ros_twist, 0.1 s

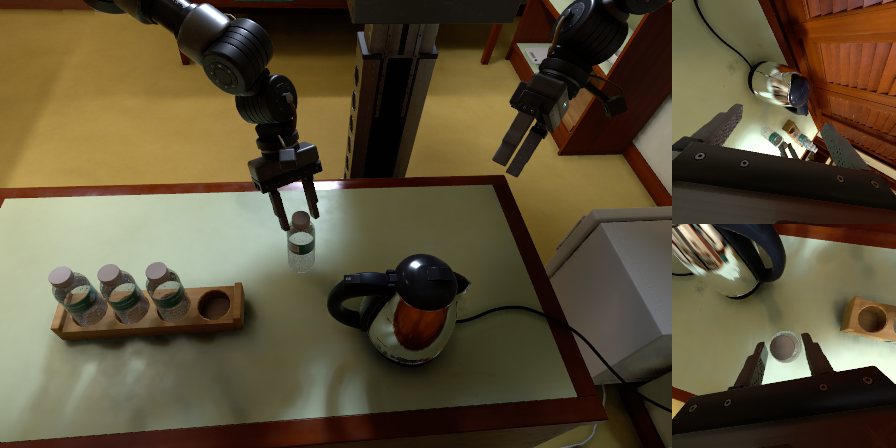R 523 -309 954, 45 21 -87, 42 -91 0, 48. L 557 11 1108, 51 -47 -72, 43 -58 69, 110. Camera 998 -328 1568, -59 11 -80, 10 99 5

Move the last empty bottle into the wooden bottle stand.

right_twist: {linear: {x: 0.000, y: 0.000, z: 0.000}, angular: {x: 0.00, y: 0.00, z: 0.00}}
right_gripper: {position: 0.048}
left_twist: {linear: {x: 0.000, y: 0.000, z: 0.000}, angular: {x: 0.00, y: 0.00, z: 0.00}}
left_gripper: {position: 0.110}
